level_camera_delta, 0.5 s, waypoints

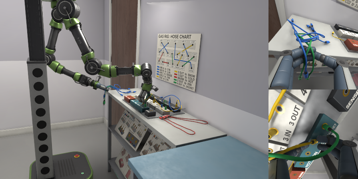R 81 437 1375, -18 97 -15, -50 -22 -84, 18, tips 0 -18 129, 12 17 130, -12 17 131. L -202 443 1737, 89 40 22, 32 -19 -93, 0, tips 0 4 129, 12 -2 131, -12 -3 130. Base. Camera 1334, 1 24 97, 100 -3 0

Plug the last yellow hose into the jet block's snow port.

R500500500500500500491t500505500i500495500m500495500 L500500500t500494496i500506497m500505497 B500500500
